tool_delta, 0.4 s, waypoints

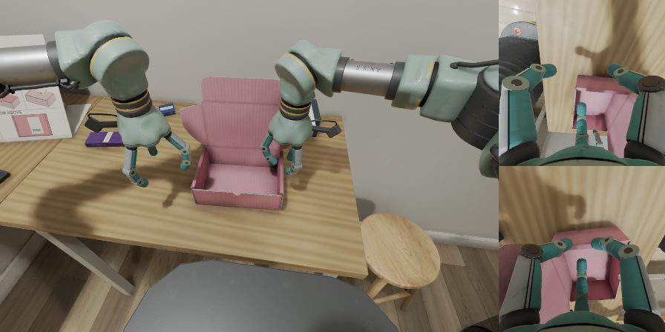R 87 445 410, -2 100 0, -66 -1 -75, 34, tips 0 -25 146, 22 12 147, -22 13 147. L -195 400 358, 1 100 0, -52 1 85, 86, tips 0 51 147, 43 -25 147, -44 -26 147. Base. Head 8 48. Camera 1340, 0 75 66, 100 0 0

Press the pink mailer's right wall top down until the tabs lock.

R488506501501502488489t500506500i494497500m506497500 L500500500500500500501i500500500m500500500 B500500500
